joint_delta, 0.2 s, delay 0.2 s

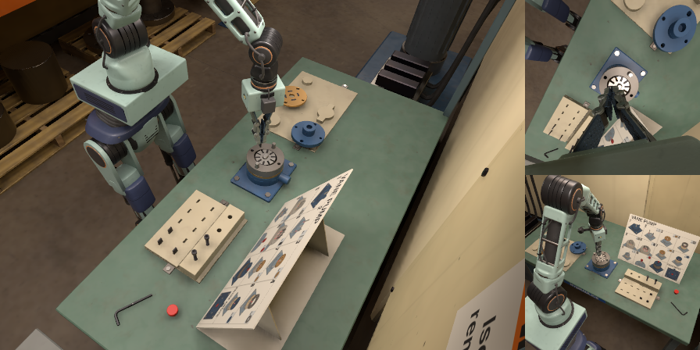R joints 14 22 23 117 -13 43 -122, 446 44 156, 0 0 -100, 64 76 0, 3. Torso joints 439. Base. Camera 809 -616 924, -29 55 -78, 86 51 4

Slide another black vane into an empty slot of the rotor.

R471531496501484469503497 B500500500
